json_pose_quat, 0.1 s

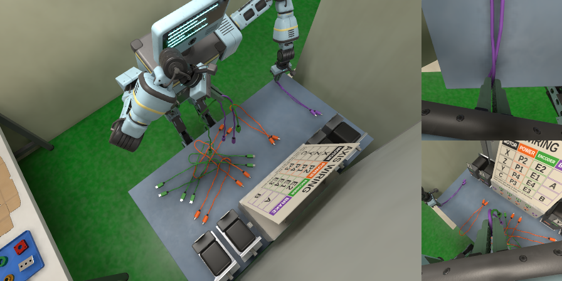R 434 -80 546, 40 47 -79, 77 -64 0, 6. L 284 499 42, -6 1 -100, -26 -97 1, 5. Base. Camera 807 -381 1198, -37 23 -90, 64 76 -7
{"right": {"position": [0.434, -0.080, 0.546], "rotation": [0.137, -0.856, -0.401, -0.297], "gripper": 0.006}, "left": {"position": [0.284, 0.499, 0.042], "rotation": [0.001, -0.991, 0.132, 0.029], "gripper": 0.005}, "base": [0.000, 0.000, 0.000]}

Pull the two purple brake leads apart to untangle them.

{"right": {"rotation": [0.137, -0.857, -0.399, -0.297], "gripper": 0.000}, "left": {"position": [0.269, 0.497, 0.025], "rotation": [0.005, -0.991, 0.132, 0.038], "gripper": 0.000}}
